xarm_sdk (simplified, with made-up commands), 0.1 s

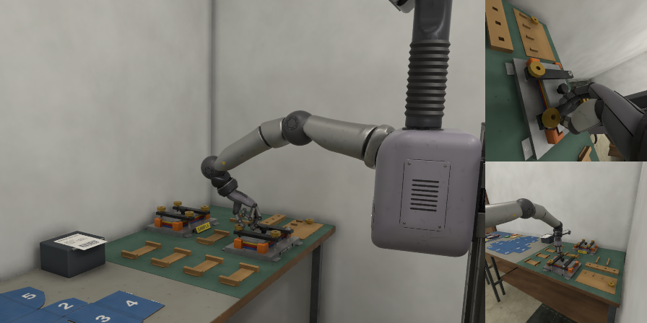R 490 -360 923, -1 0 -100, -95 -32 1, 13, tips 6 34 99, 21 60 105, 6 59 105, -9 37 47. Base. Camera 106 853 1307, 31 -94 -15, -95 -31 2
arm.set_servo_cartesian([490.4, -360.0, 923.1, 179.7, 0.2, -71.5])
arm.set_gripper_position(138)
arm.move_thumb(5.6, 33.8, 99.4)
arm.move_index(20.6, 60.1, 105.1)
arm.move_middle(5.7, 58.9, 104.7)
arm.move_ring(-9.0, 36.5, 46.6)
base.move(0.0, 0.0, 0.0)

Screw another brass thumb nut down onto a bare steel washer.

arm.set_servo_cartesian([498.0, -363.5, 921.3, 180.1, -0.2, -71.7])
arm.set_gripper_position(445)
arm.move_thumb(14.6, 3.8, 104.4)
arm.move_index(20.8, 60.7, 105.1)
arm.move_middle(5.7, 59.0, 104.6)
arm.move_ring(-9.0, 36.6, 46.7)
base.move(0.1, -0.2, 0.0)
